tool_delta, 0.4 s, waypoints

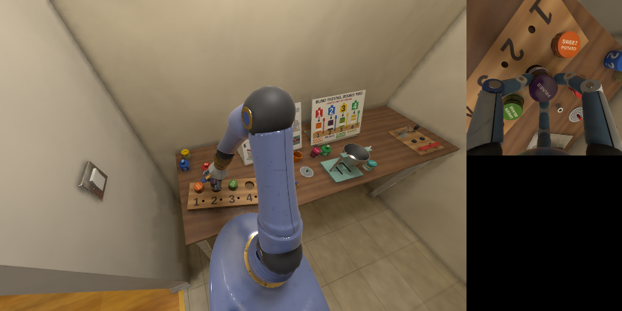R -94 686 407, -26 96 4, -29 -12 95, 39, tips 0 -29 146, 24 13 145, -23 13 146. Base. Head -14 50. Camera 784, 0 77 64, 100 0 0

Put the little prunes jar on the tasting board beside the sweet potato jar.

R497498506497498499485t500506498i493495497m508496497 B500500500
